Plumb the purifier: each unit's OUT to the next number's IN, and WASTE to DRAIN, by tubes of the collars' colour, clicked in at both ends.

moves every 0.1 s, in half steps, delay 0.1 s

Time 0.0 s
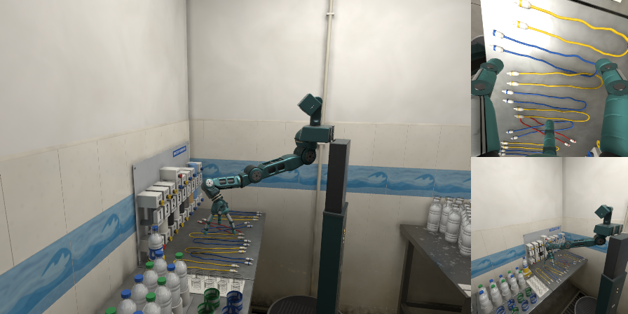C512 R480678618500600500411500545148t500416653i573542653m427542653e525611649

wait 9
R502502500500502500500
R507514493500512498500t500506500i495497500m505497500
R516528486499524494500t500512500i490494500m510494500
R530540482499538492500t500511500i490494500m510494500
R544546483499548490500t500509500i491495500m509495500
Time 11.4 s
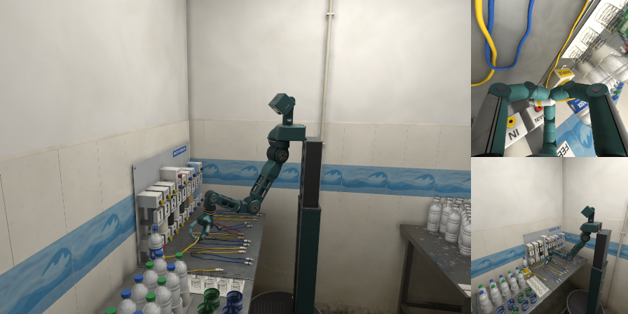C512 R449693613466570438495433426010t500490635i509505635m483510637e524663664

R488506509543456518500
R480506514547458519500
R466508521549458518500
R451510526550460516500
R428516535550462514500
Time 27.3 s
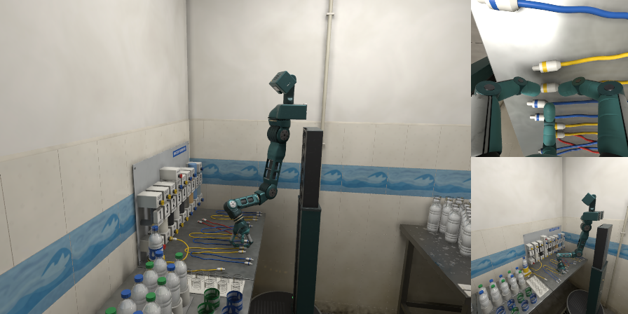C512 R510715638508599507421502561030t500476636i520512636m480512636e547643675

R500524500489502485500
R500516500494500492500
R500506500497500497500
R502502500
hold
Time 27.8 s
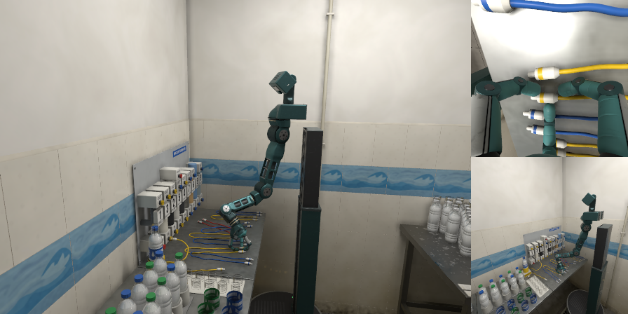C512 R510719638517598500422514561030t500476636i520512636m480512636e543642674

hold
hold
Rt500502500i498499500m502499500
R500502500t500504500i496498500m504498500
Rt500504500
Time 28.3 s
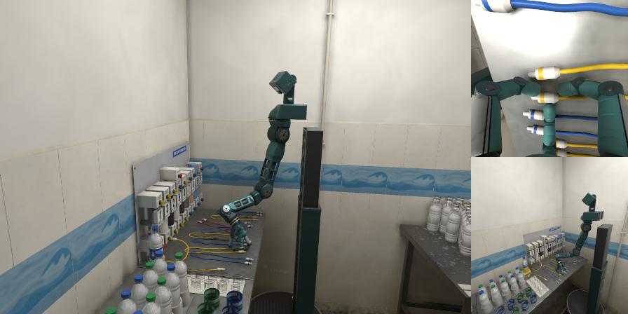C512 R510719638517599500422513561028t500477636i519511636m481511636e543642674

R500502500t500504500i496498500m504498500
Rt500504500i496498500m504498500
Ri496498500m504498500
Rt500502499i497498498m504498498
Rt500509494i488493491m513492491
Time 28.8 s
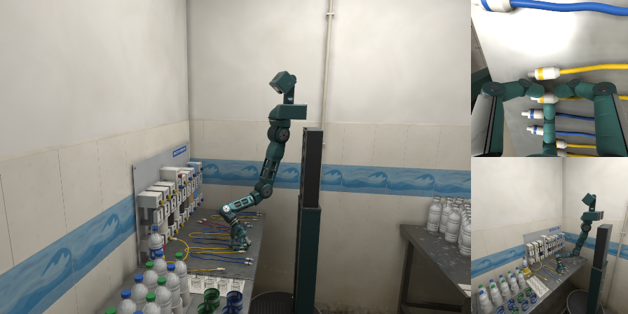C512 R510720638517599500422513561019t500482637i515508637m484509637e542642674

Rt500515489i480489483m521488482
Rt500516488i479488482m523487480
Rt500515489m524486480
R500502500i481489484m524486481
hold
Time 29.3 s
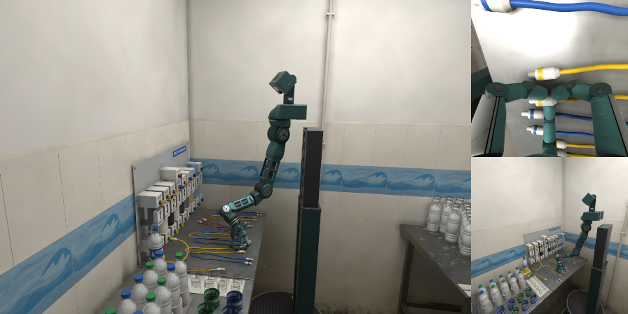C512 R510720638517598500422513561012t500488635i511506634m484509635e542642674

R500504500t500513489m525486481
hold
hold
R502504500
hold
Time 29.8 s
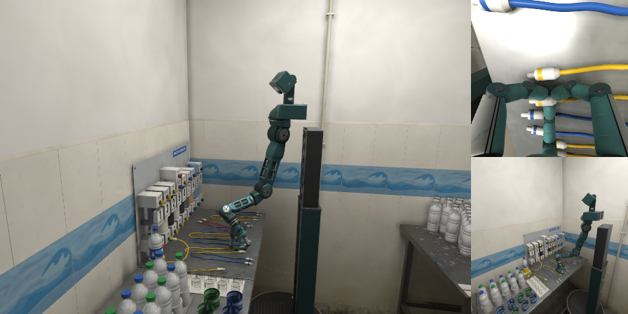C512 R510720637517598501422513561012t500488635i510506634m484509635e542642674

Rt500514489i480489483
hold
hold
hold
Rm526485480
hold
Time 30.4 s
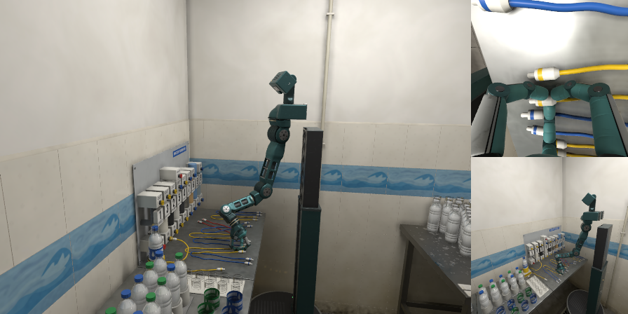C512 R510720637517598501422513561011t500489635i510506634m484509636e542642674

hold
hold
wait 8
R490480491496496507500
R478452481494490517500
R464422469490480533500
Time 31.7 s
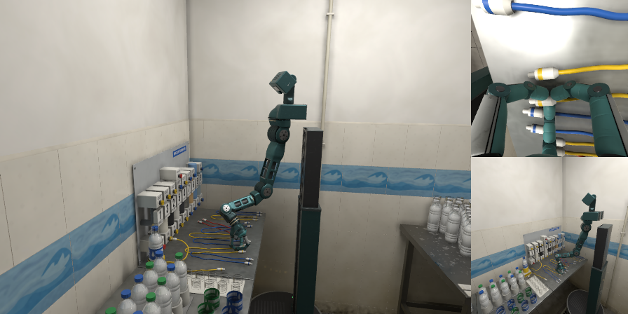C512 R507716636512599500420510559011t500489635i510506634m483510636e544642674

R457406465491472541500t500511491i484490486m523487484
R448414466491462547500
R444436469494454546500t500512490i482489485m525486482
R440464476496448542500t500514488i480488482m527485479
R437482479500444537500t500513489i481489484m525485481
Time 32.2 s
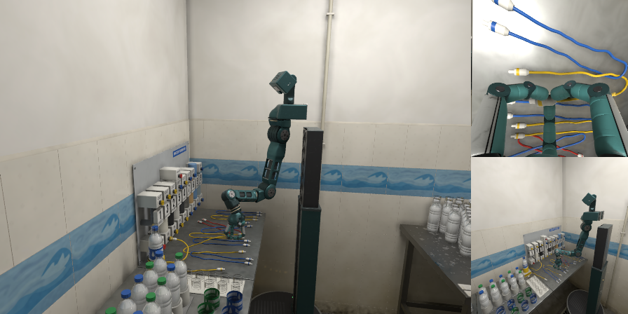C512 R493697628475596490406479528011t500489635i510506635m483510636e547643673

R439494488505442532500t500509492i485492488m521488486
R444498493509440531500
R451500501512440527500
R456500504515440526500
R463500510517438522500
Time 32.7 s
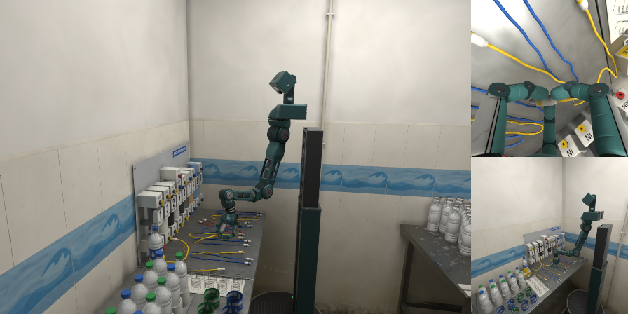C512 R479696626459589480414455476011t500489635i510506635m483510637e542641670

R468502513520440519500
R475502513518452512500t500511491i483490486m524486483
R484500509515466507500t500513490i481489484m525485481
R493500504507482504500t500512490i482490485m525486482
Rt500510492i485491488m522487486
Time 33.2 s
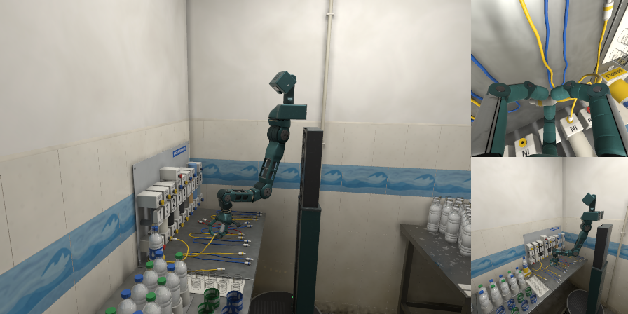C512 R473696629458588476435453441011t500489636i510506635m483510637e541641669

hold
R500500500
Rm522487485 B501500500
B509500500
B521500499
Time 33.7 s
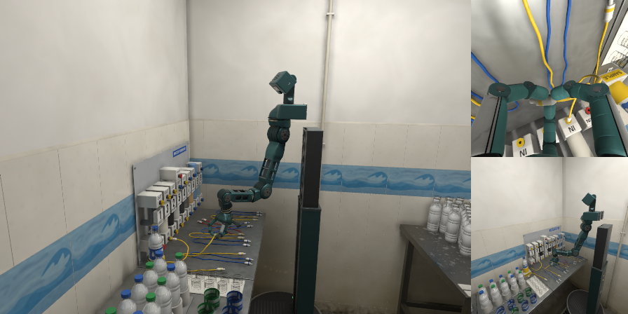C512 R473696628458588476435453440011t500489636i510506635m483510637e540641669

B529500496
B526499490
hold
hold
hold
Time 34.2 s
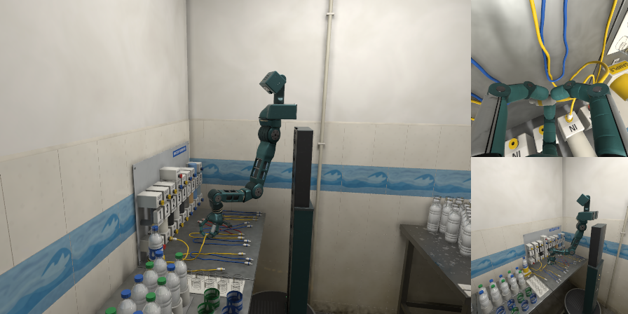C512 R461698631459588476434453441011t500489636i510506635m483510637e530641670

hold
hold
hold
hold
hold
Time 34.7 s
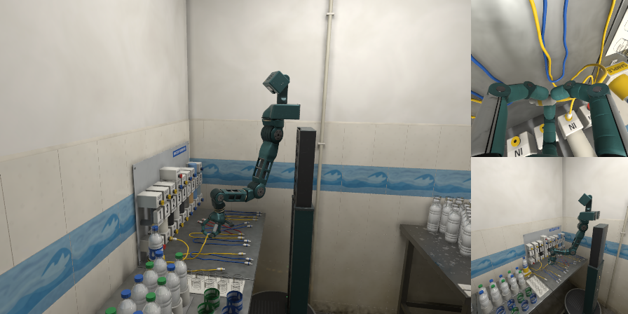C512 R463697630459588476434453441011t500489636i510506635m483510637e531641670

hold
hold
B500500500
hold
hold
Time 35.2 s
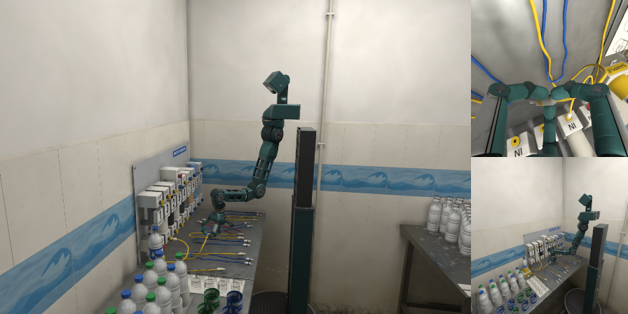C512 R464697630458588476435453441011t500489636i510506635m483510637e531641670

R495500503504492501500
R494500507508480502500
R489500512514464503500
R482502514519452504500
R478502517523446505500i484491487m523487484
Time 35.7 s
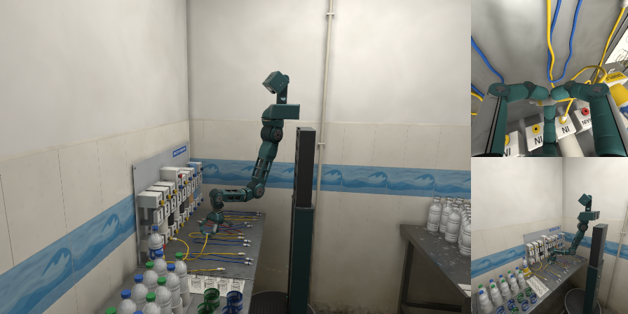C512 R461697632462589475451458424011t500489636i510506635m483510637e529640669

R475502519524444503500t500512490i482490485m525486482
R470502522524444501500t500514488i480489482m527485479
R466500521524446501500t500515487i479488480m528484477
R461498520524446501500
R454498522526444502500
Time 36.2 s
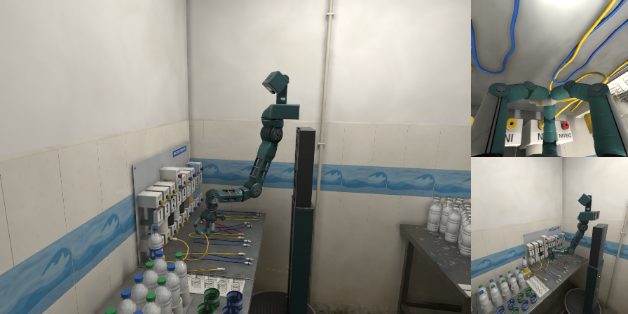C512 R453697637473594478496476403011t500489636i510506635m483510637e525638667

R443498524526444502500
R434500526524446503500
R426504526524446503500
R422508527524446503500
R431510523520452503500
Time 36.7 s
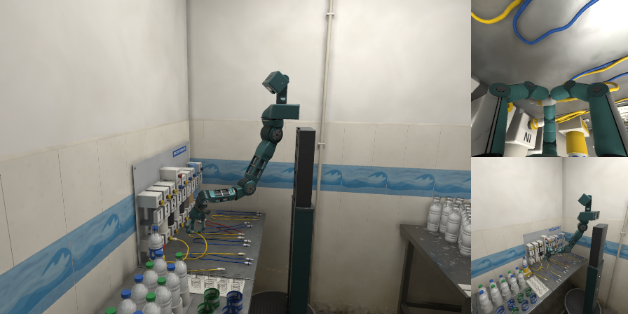C512 R436698645480597488543498410011t500489636i510506635m483510637e514633665

R449512517514464503500
R471508510508480502500
R489504504
Rt500513489i481489484m526485481
Rt500510492i485491488m522487485
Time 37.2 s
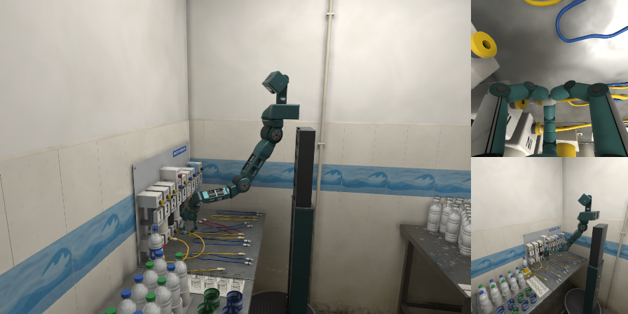C512 R429700647481598491558504419011t500489636i510506635m483510637e509630665

hold
R500500500
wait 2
R490498500500496500500
R481498502500492500500
R481498504
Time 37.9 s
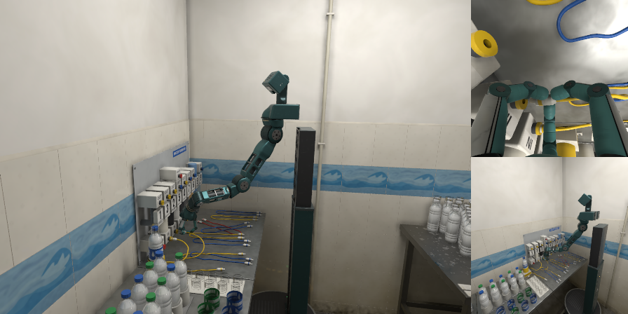C512 R427700647481598491560504420011t500489636i510506635m483510637e508629665

R485500503
R487500501
R490500500
R487496501500500500500
R485494501t500512490i483490485m524486482
